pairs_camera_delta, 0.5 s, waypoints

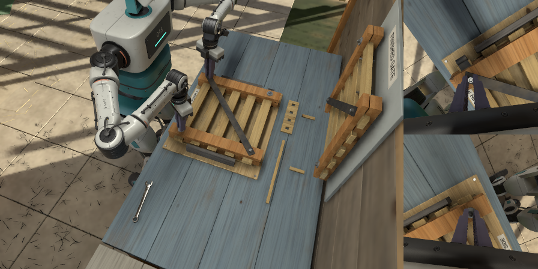R -86 -35 1175, 0 59 81, -54 -68 49, 12. L 37 -291 1363, 0 59 81, 72 56 -41, 12. Base. Camera 1023, 0 -58 -81

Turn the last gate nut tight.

R: position x=+0 y=+0 z=+0 rotation rx=+0.2 ry=+16.5 rz=+22.9 grip=-12 | L: position x=+0 y=+0 z=+0 rotation rx=+0.0 ry=+16.5 rz=+22.9 grip=-12
